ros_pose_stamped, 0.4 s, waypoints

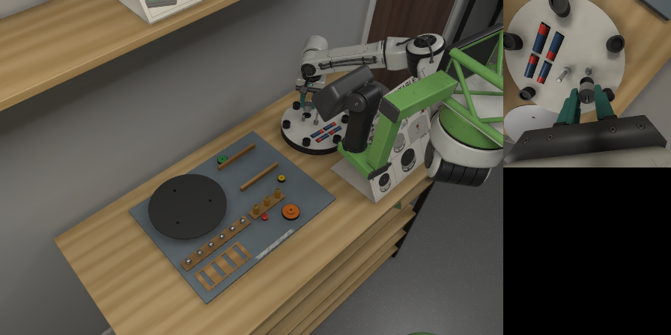R 928 -91 87, 1 0 -100, 68 73 0, 29. Base. Camera 53 664 1120, 55 -32 -77, -52 -85 -1
pose: {position: {x: 0.9277, y: -0.0914, z: 0.0867}, orientation: {x: 0.366, y: 0.931, z: 0.001, w: 0.003}}
gripper: {position: 0.0285}
base: {forward: 0.0000, left: 0.0000, turn_left: 0.000}

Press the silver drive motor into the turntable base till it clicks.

pose: {position: {x: 0.9282, y: -0.0918, z: 0.0781}, orientation: {x: 0.366, y: 0.931, z: 0.001, w: 0.002}}
gripper: {position: 0.0004}
base: {forward: -0.0001, left: -0.0003, turn_left: 0.000}
